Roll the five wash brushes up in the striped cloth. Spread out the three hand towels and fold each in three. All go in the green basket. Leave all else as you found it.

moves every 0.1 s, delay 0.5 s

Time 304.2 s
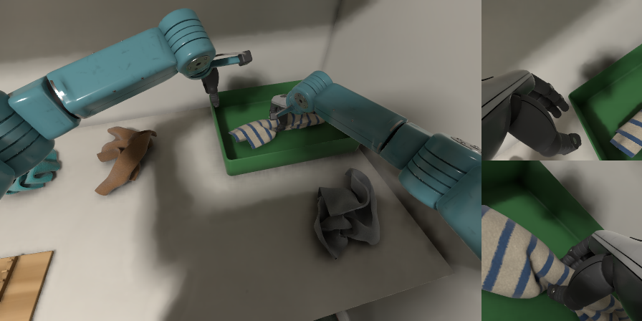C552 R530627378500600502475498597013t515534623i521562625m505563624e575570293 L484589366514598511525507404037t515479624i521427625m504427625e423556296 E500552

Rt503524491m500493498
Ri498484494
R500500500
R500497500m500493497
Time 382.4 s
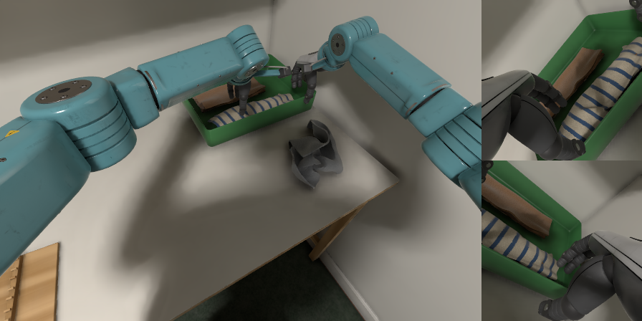C551 R544602388499600504475496597056t515511624i521582625m504583625e578560296 L499602376499600503526503403056t515489624i521418625m504418626e454552299 E500552

hold
hold
hold
hold
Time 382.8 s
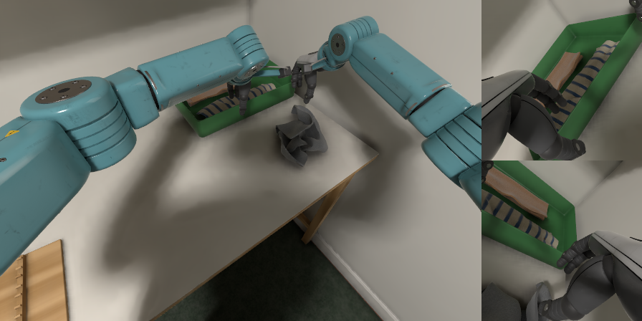C551 R544602387499600504475496597056t515511624i521582625m504583625e579560296 L500602376499600503526503403056t515489624i521418625m504418626e454552299 E500552

R500486499502500500500i500499500m500499500 L498499494502501499500
R500473498503500501500t501501500 L496497487504501499500t500499500i500501500
R501468498504500501500 L497497484505501498500
R501471498503500501500 L500498485505502498500m500501500
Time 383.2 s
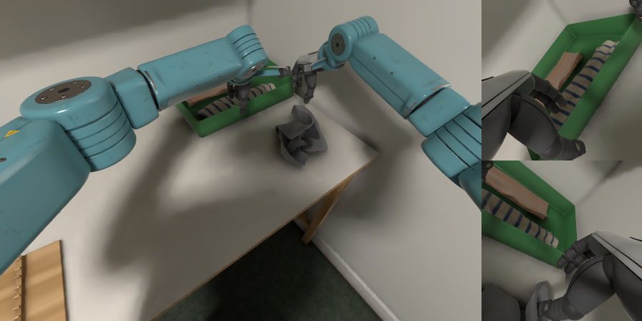C552 R544602387499600504475496597056t515511624i521582625m504583625e578559296 L499602375499600503526503403056t515489624i521418625m504418626e453552298 E500552

R502475498503499501500t500505500i500497500m500498500 L503499486505502498500
R501479497503499501500t500501500i500499500 L505500486506502498500t500499500
R501483497503500501500t500504500i500497500 L507501486508503497500i500501500
R501487497t500499500i499500500 L510502486510505495500
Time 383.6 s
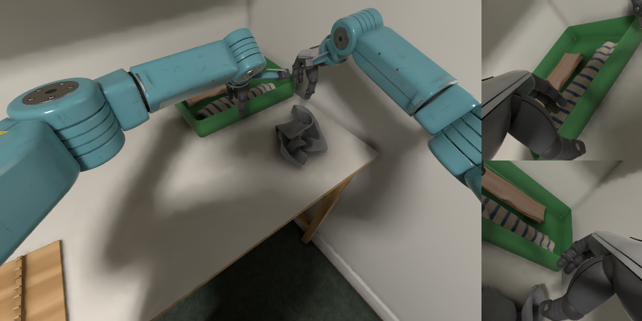C552 R544596387499600506475494597056t515511624i521582625m504582625e581558295 L499601373500600506525506403056t515489624i521418625m504418626e448552299 E500552

R501489497501500500500i500501500 L513503487511506494500
R501489496501500500500i500501500 L515505488511506494500e490509497
R502489496 L518506488511506494500t500499500i500501500m500501500
R502490496501500501500 L520506488511506494500
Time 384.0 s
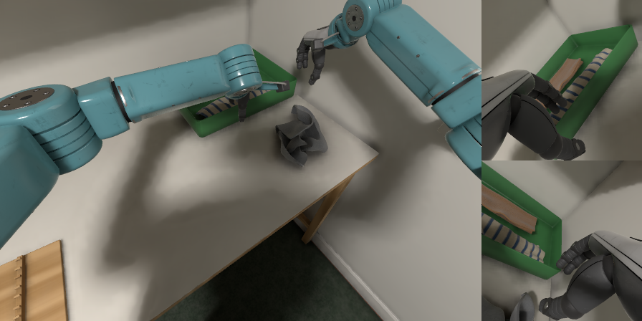C552 R545585386497599511474489596051t515514624i521580625m504581625e585556295 L500601367504599515522514404055t515488624i521418625m504419626e440555299 E500552

R501492496 L524508489511507494500t500496500i500503500m500502500
R501493495501500500500 L526509490511507494500t499500500i500501500m500501500
R502494495501500500500 L529510490512506494500t499500500
R502495495501500500500 L532511490512506494500e517516494
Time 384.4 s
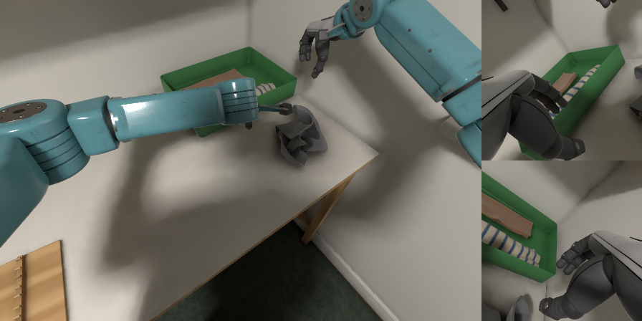C552 R545580385497599513475486596051t515514624i521580625m504580626e587555294 L505602362513595530516528405054t515488624i521419625m504419626e434559297 E500552

R501497494501500500500 L534512491511506494500e522515494
R501498495 L533512493511506494500e523516492
R501500497 L522508495507504496500e515511494
L508503498
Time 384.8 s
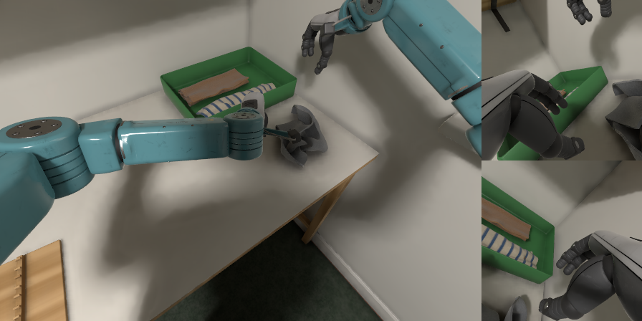C552 R546576383496599515475485596052t515514624i521580625m504580626e589554293 L516604358525587543511542410050t515485624i521421625m504420626e436566296 E500552

hold
hold
hold
hold
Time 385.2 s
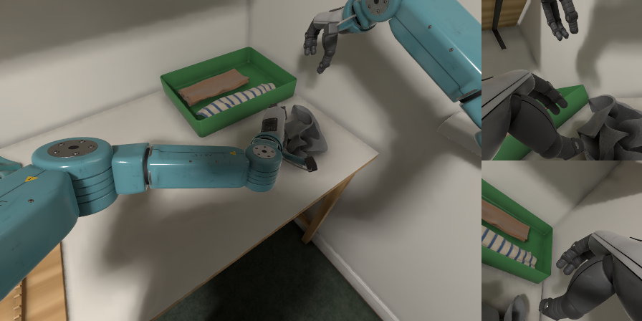C552 R546575381496599517475483595052t515514624i521580625m504580626e592555292 L530609355536576554507556417051t515486624i521421625m504420626e444573293 E500552

hold
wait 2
L500502504500504501500
L499504508499509503500t500499500m500501500
R500500501 L499506509498511504500
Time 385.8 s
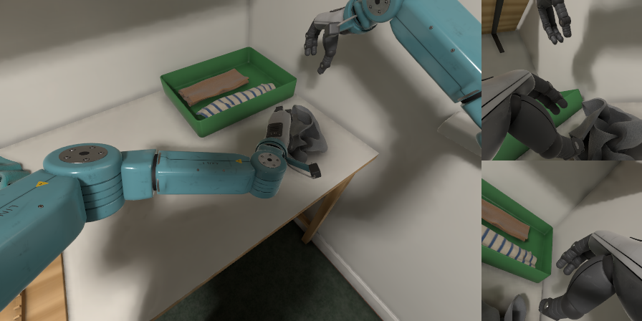C552 R547575381496599516475483595052t515514624i521580625m504580626e592555292 L532610354538574555507557418051t515486624i521421625m504420626e446574292 E500552

L500506508499511504500
L502506507499510504500
L502507507499510504500m500501500
L503509507499507502500i500501500
L504511507499504501500
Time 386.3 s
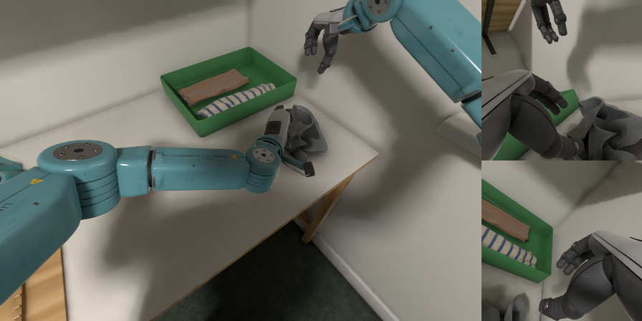C552 R546575381496599516475483595052t515514624i521580625m504580626e592555292 L532611356540575552501557418050t515486624i521421625m504420626e444573293 E500552

L507512506500502501500t500499500
L507512506500502501500m500501500e513502498
L506510505500502500500i500501500e510501499
L504506504500502500500
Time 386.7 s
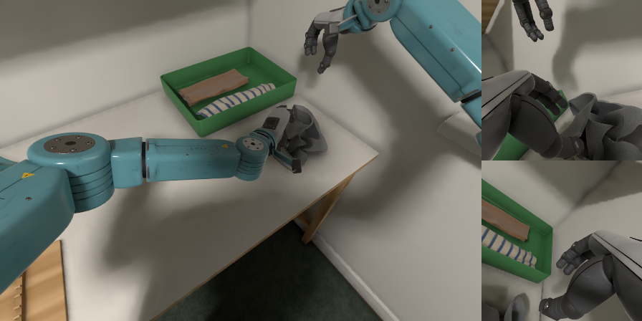C552 R546575381496599516475483595052t515514624i521580625m504580626e592555292 L533614359542579544483555418049t515485624i521421625m504421626e442570294 E500552

L502504502
hold
hold
Lt500497500i500502500m500502500
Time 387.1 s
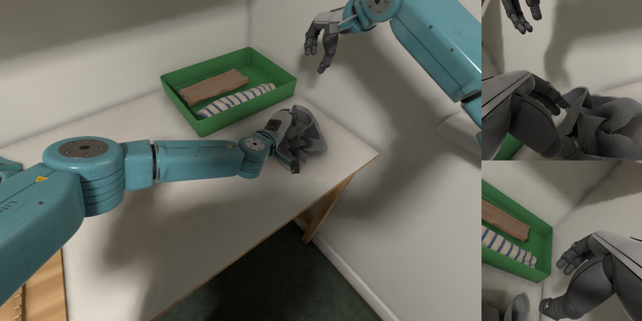C552 R547575381496599516475483595052t515514624i521580625m504580626e592555292 L535619362543580542479554418048t515485624i521422625m504422626e446572293 E500552

hold
Lt501490499i500506499m500504499
Lt500498500i500502500m500501500
Lt500499500i500502500m500502500
Lt500499500
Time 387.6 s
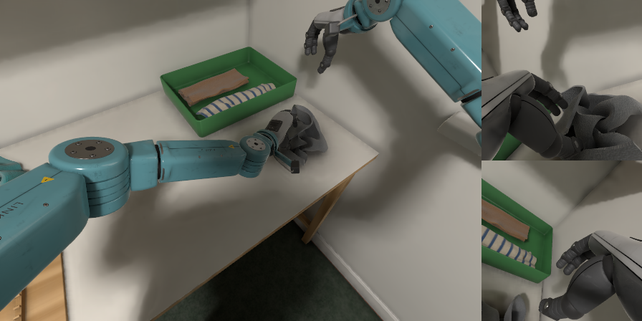C552 R546574381496599516475483595052t515514624i521580625m504580626e592555292 L536620362544580542478554419047t515485624i521422625m504423626e448572293 E500552

Lt500493499i500504499m500503499
Lt500501500i500500501m500501500
Lt500493499i500505500m500503500
Lt500501500i500500501m500501500
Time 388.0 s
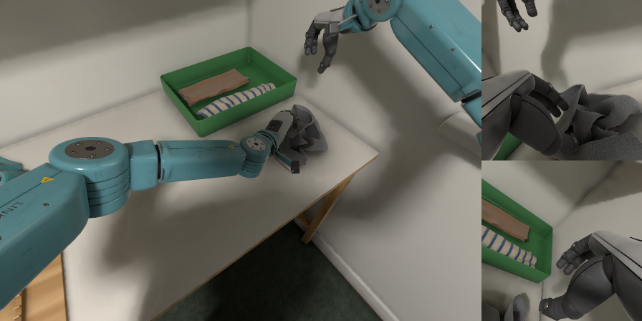C552 R547574381496599516475483595052t515514624i521580625m504580626e592555292 L536621362544580542478554419038t515479624i521426625m504426625e448572293 E500552

Lt500496500i500503500m500501500
Lt501490498i500507498m500504499
Lt500500501i500503499m500501500
Lt500495499i500506499m500503500
Lt501490497i500508498m500505499
Lt501482494i499513497m500507498
Lt501483495i499511497m500507498
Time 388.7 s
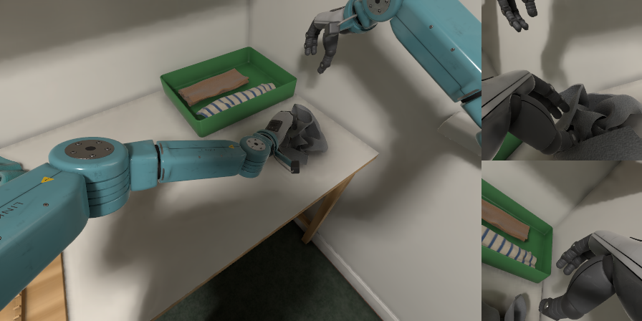C552 R547574381496599516475483595052t515514624i521580625m504580626e592555292 L536621362544580542478554419030t515475624i521430626m504429625e448572293 E500552

Lt501488496i499509498m500506499
Lt501489496i500509497m500505499
Lt501488495i500511496m500504499
Lt502487495i500512496m500504499
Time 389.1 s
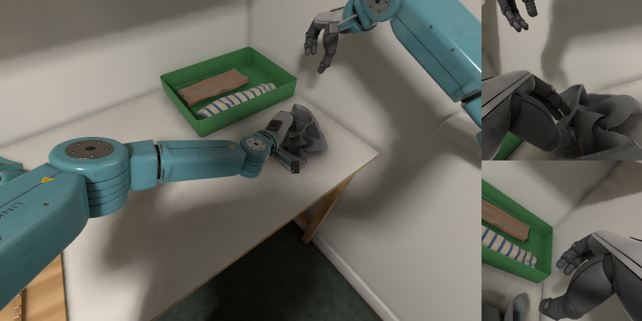C552 R547574381496599516475483595052t515514624i521580625m504580626e592555292 L536621362544580542478554419017t516467623i521438624m504433625e448572293 E500552

Lt502486495i499513496
Lm501503500
Lt502484494i499514495m501503500
Li499515494m500504499
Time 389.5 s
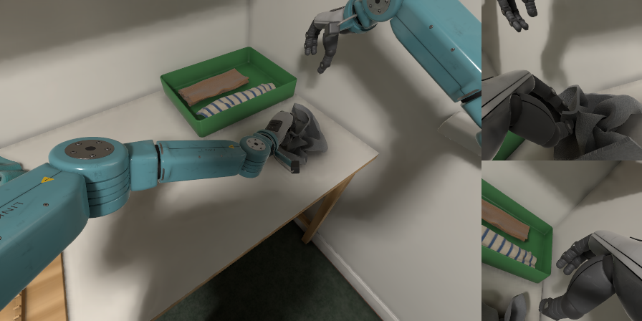C552 R547574381496599516475483595052t515514624i521580625m504580626e592555292 L536620362544580542478554419002t516458621i520443623m504440623e448572293 E500552

Lt502483493i499516494m500504499
hold
Lt503482492
Li500517493m500504499
Lt503481492
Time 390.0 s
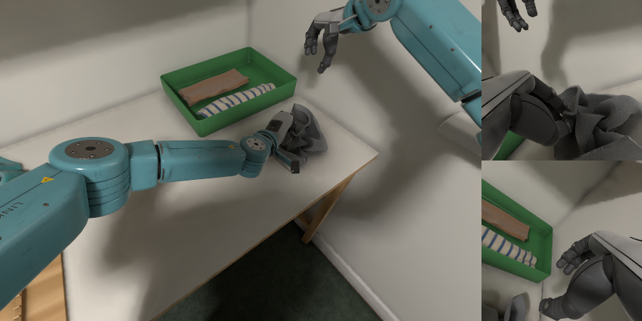C552 R547574381496599516475483595052t515514624i521580625m504580626e592555292 L536620362544580542478554419000t515458622i520443625m504445623e448572293 E500552

hold
Lm500504498
Li501518493
Lt504480491m501505498
hold
L499499500
L498495499
R500499499 L496490497500499501500
L494486496500498501500
R500499499501501501500 L493485496500498501500
L493485495m500505498
R500500499 L492484495499499501500
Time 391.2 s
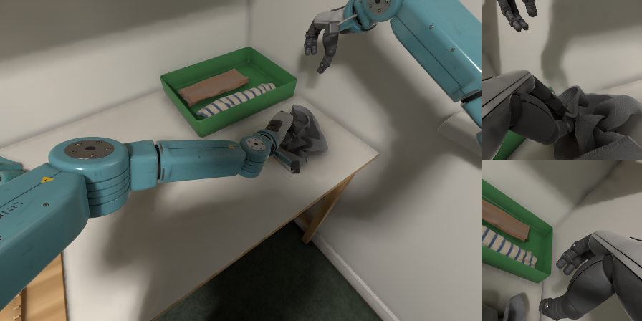C552 R547574381496599516475483595052t515514624i521580625m504580626e592555292 L536620362544580542478554419000t515459623i519444625m505446623e448572293 E500552

R500499498 L491483494499498501500
R500499498500501500500 L490481495e488486505
R500500498 L489481494500498501500e487484505
R500500497500502500500 L487480494500498501500
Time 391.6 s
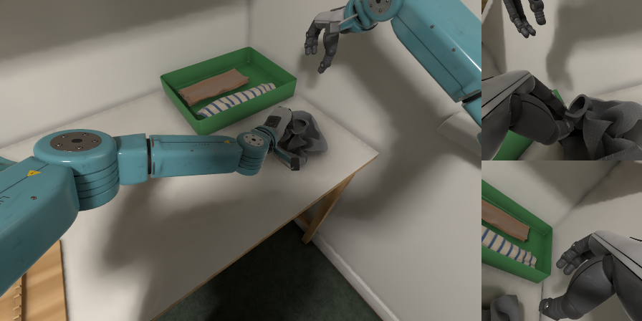C552 R547574381496598517476483595052t515514624i521580625m504580626e592555292 L534615361542580543480554418000t515459623i519444625m505447623e444569295 E500552

R500500496501502501500 L486478493499498501500t504479491
R500500495501502501500 L484476494499498501500
R500501494501502501500e507500496 L481475494500497502500
R500501494 L479475494500497502500
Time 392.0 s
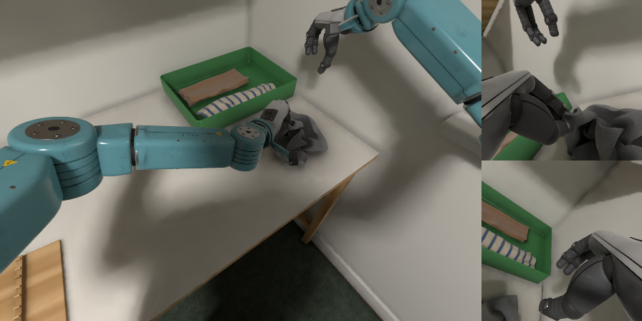C552 R546574380495598517476482595052t515514624i521580625m504580626e593555291 L530608358540581543481553418000t515459623i519444625m504447624e438564296 E500552

R499500493501501501500 L479474494500498502500i501518492e480479500
R499501492501502501500 L478473494500498502500e480478499
R499501492501502501500 L477473494500498501500e479479497
R499500491501502501500 L476473494499497501500t502478490
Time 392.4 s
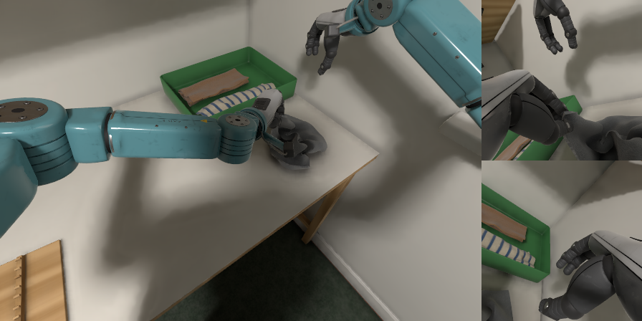C552 R546574378495598519479481596052t515514624i521580625m504580626e594556291 L524598356538582544483552417000t514459623i519444625m504447624e431558297 E500552

R499500490501502501500 L477473494499497502500
R499501490501502501500 L477473494m500506497
R499502488501502501500 L477474495500498501500
R499501486502503501500 L477474496500497502500i496517493e481480492
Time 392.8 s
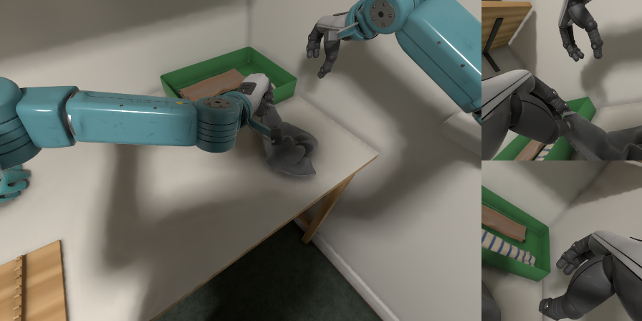C552 R546574375494598520482479596052t515514624i521580625m504580626e597557289 L515587353534583545484552416000t516458623i523445625m504447624e423549297 E500552

R499502485502503502500 L476474496499496502500e484479492
R498503483503503502500 L476474496499496502500e481480490
R498504481503503501500 L475474496499497502500
R497503479502503501500 L474473496500497502500
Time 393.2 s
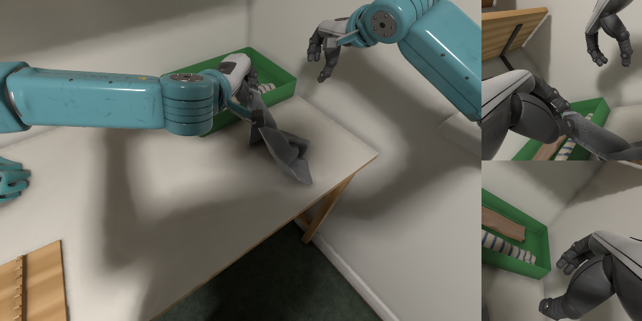C552 R546575371493597522485477596052t515514624i521580625m504580626e599558287 L504576350531583546486552415000t516458623i524446625m504447624e414542295 E500552

R497504477502503502500 L474473497500497502500
R497504479502503502500 L475475498499497501500
R499503487 L484484498499498501500
hold
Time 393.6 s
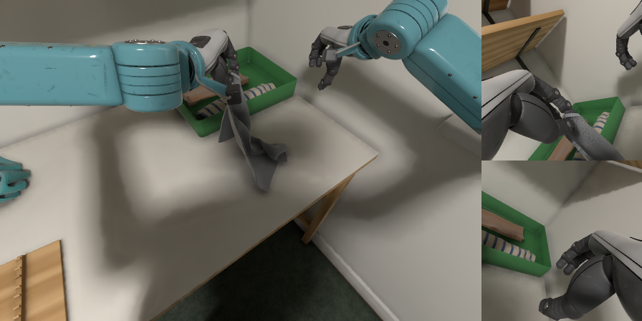C552 R545575365492596526490473596052t515514624i521580625m504580626e603561284 L494565349526584547490551414000t516458623i526447625m504447624e406534291 E500552

R500500500500500500500
hold
hold
hold
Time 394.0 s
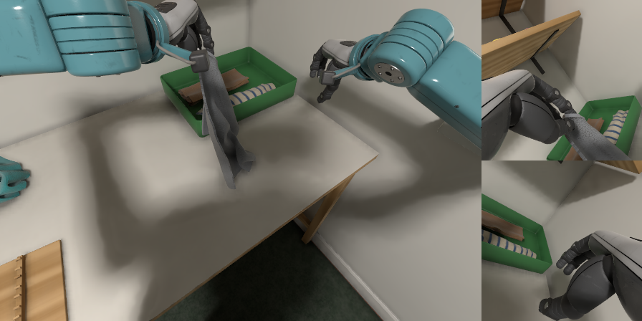C552 R544577356491595530495469595052t515514624i521580625m504580626e607565280 L483553347523585547492550414000t516458623i526448625m504447624e398528286 E500552

hold
hold
hold
hold
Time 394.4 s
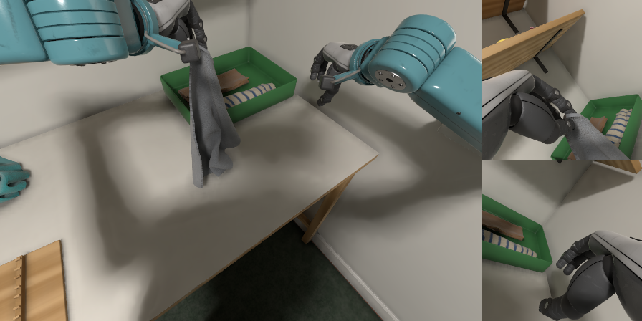C552 R544577355491595530495469595052t515514624i521580625m504580626e607565279 L481552347522585547492550414000t516458623i526448625m504447624e397527285 E500552

hold
hold
hold
B501500501
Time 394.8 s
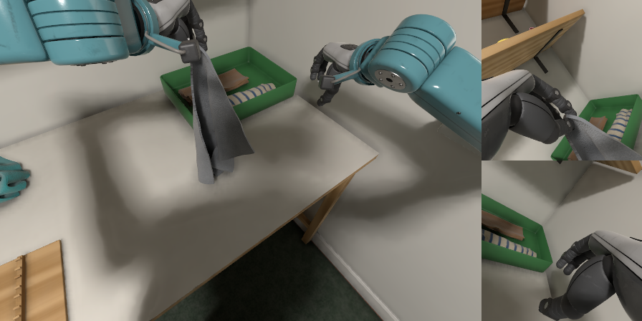C552 R544577355491595530495469595052t515514624i521580625m504580626e607565279 L481552347522585547492550414000t516458623i526448625m504447624e397527285 E500552

B501498507
B501496519
B502494532
B503493544
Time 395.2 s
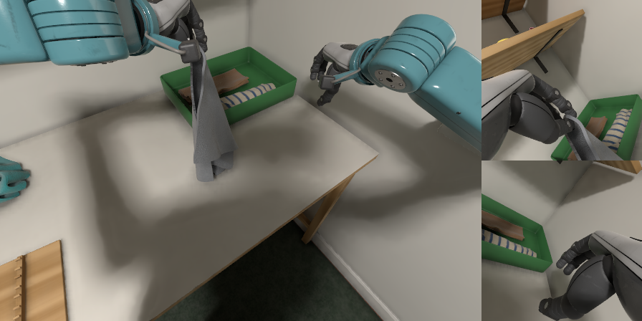C552 R544577355491595530495469595052t515514624i521580625m504580626e607565279 L481552347522585547492550414000t516458623i526448625m504447624e397527285 E500552

B504491555
B504489563
B505488569
B505488573
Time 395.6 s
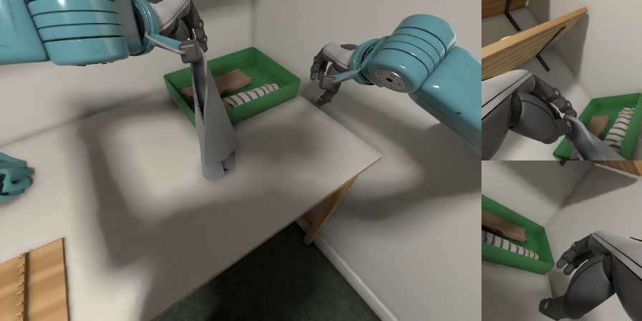C552 R544577355491595530495469595052t515514624i521580625m504580626e607565279 L481552347522585547492550414000t516458623i526448625m504447624e397527285 E500552

B505488574
B505488573
B505488569
B504489562
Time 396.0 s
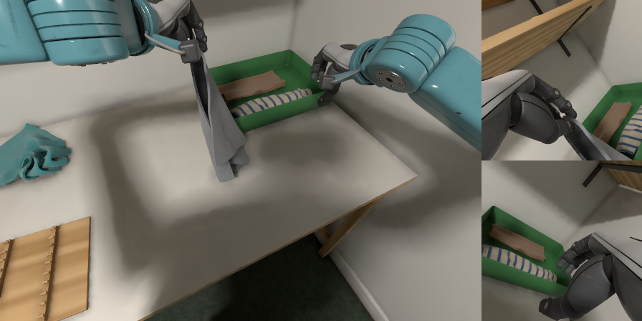C552 R544577355491595530495469595052t515514624i521580625m504580626e607565279 L481552347522585547492550414000t516458623i526448625m504447624e397527285 E500552

B504491554
B503493544
B502494532
B501496518
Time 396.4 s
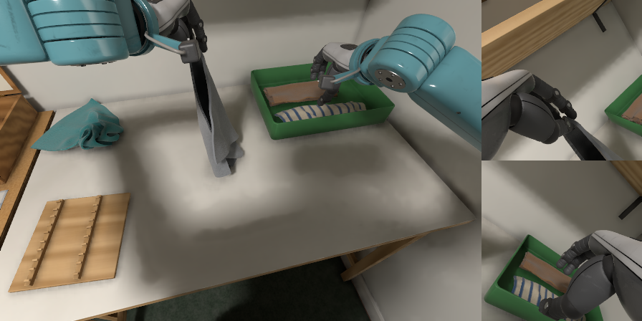C552 R544577355491595530495469595052t515514624i521580625m504580626e607565279 L481552347522585547492550414000t516458623i526448625m504447624e397527285 E500552

hold
hold
hold
hold
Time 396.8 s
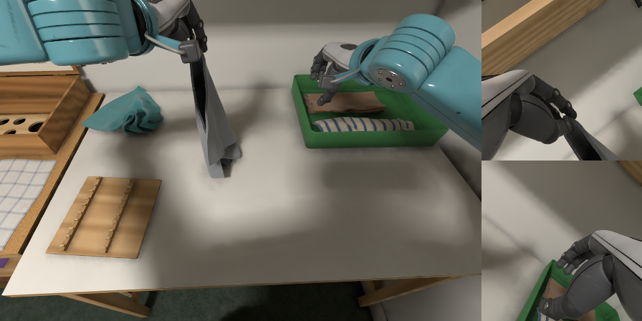C552 R544577355491595530495469595052t515514624i521580625m504580626e607565279 L481552347522585547492550414000t516458623i526448625m504447624e397527285 E500552

hold
hold
hold
hold
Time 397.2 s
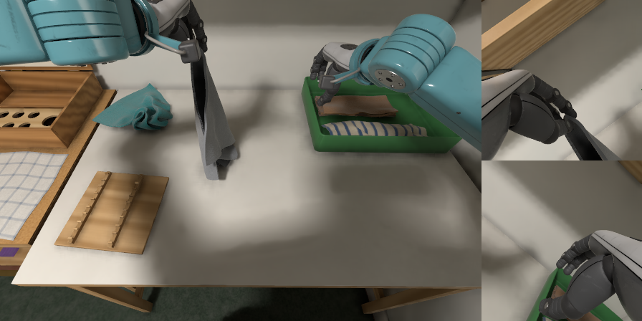C552 R544577355491595530495469595052t515514624i521580625m504580626e607565279 L481552347522585547492550414000t516458623i526448625m504447624e397527285 E500552

hold
hold
hold
hold
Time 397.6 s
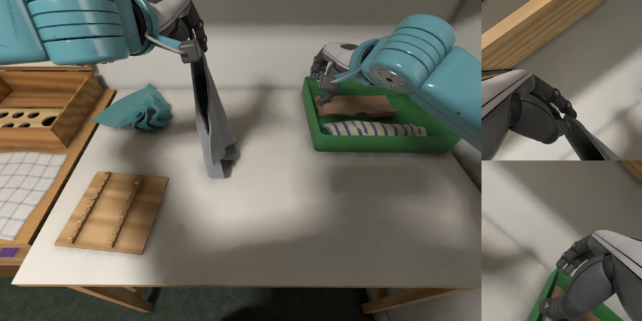C552 R544577355491595530495469595052t515514624i521580625m504580626e607565279 L481552347522585547492550414000t516458623i526448625m504447624e397527285 E500552

hold
hold
hold
hold
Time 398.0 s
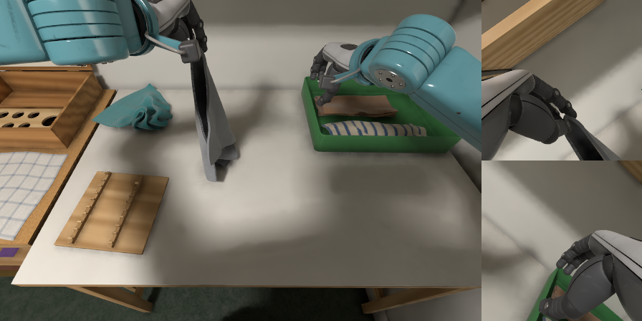C552 R544577355491595530495469595052t515514624i521580625m504580626e607565279 L481552347522585547492550414000t516458623i526448625m504447624e397527285 E500552

hold
hold
hold
hold
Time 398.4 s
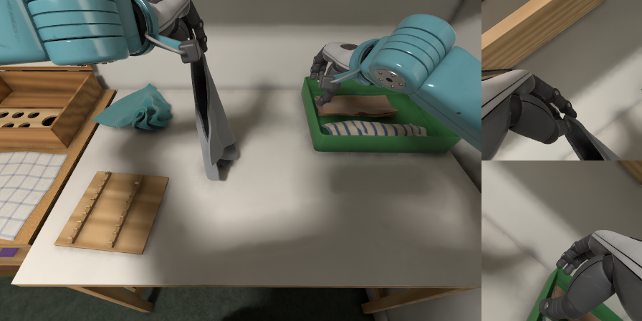C552 R544577355491595530495469595052t515514624i521580625m504580626e607565279 L481552347522585547492550414000t516458623i526448625m504447624e397527285 E500552

hold
hold
R499502495502503504500 L502499503500498500500
R498505491505507508500 L504498506500497500500
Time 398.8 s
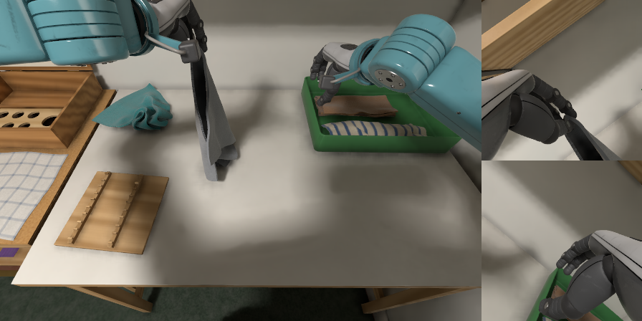C552 R544577355491595530495469595052t515514624i521580625m504580626e607565279 L481552347522585547492550414000t516458623i526448625m504447624e397527285 E500552

R498507489506508510500 L506497507500496500500
R498507489506508510500 L505497507500496500500
R497506489505508510500 L505497508500496499500
R496506490505508510500 L505498508500496499500
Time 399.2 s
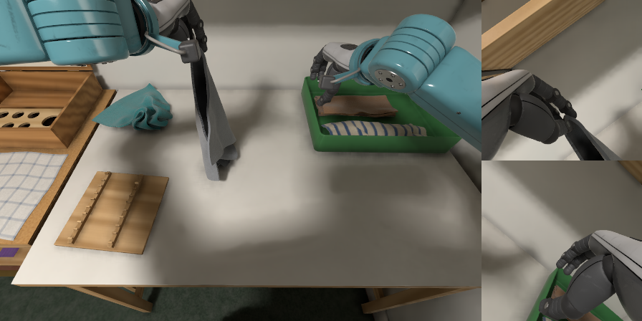C552 R544577355491595530495469595052t515514624i521580625m504580626e607565279 L481552347522585547492550414000t516458623i526448625m504447624e397527285 E500552

R495507490506508509500 L505498507501496500500
R495508490506508509500 L504498507501495500500
R494507490505508510500 L505498507500496500500
R494507491505508510500 L505498507500496500500
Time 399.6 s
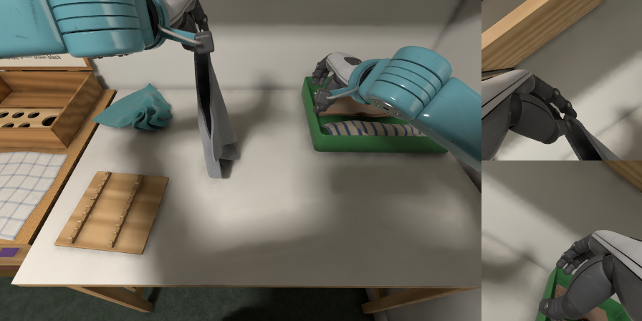C552 R542579351483590539510462592052t515514624i521580625m504580626e609571275 L483551350519585548497550413000t515458623i526448625m504447624e401526287 E500552

R494507491506508509500 L505499507500496500500
R493508491506508509500 L505499507500496500500
R493508491505508510500 L504499507500496500500
R493507492505507510500e490515492 L504499507501496499500
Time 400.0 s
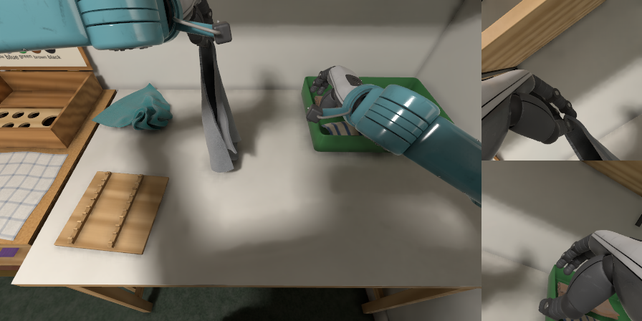C552 R541581347476585548524458587052t515514624i521580625m504580626e608578271 L485550353517585550502550413000t515458623i526448625m504447624e406526290 E500552

R493507493505507509500e490514493 L504500507501495499500
R492508493505507508500e488515493 L505500507500494500500
R491508493505507508500 L505500507500494500500
R491508493505506508500 L505500506500495500500
